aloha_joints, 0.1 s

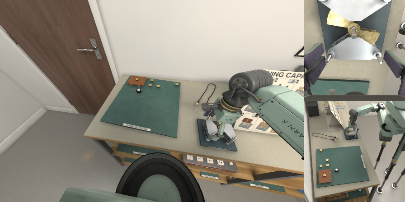R joints 106 103 -73 128 -69 95 -64, 500 -223 72, 0 0 -100, -100 2 0, 107. Torso joints 586. Base. Camera 234 12 494, 67 10 -74, 15 -99 0
[1.852, 1.802, -1.276, 2.237, -1.205, 1.652, -1.117, 0.90, 0.586, 0.000, 0.000, 0.000]

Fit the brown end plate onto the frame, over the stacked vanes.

[1.839, 1.838, -1.213, 2.198, -1.141, 1.690, -1.117, 0.97, 0.586, 0.000, 0.000, 0.000]
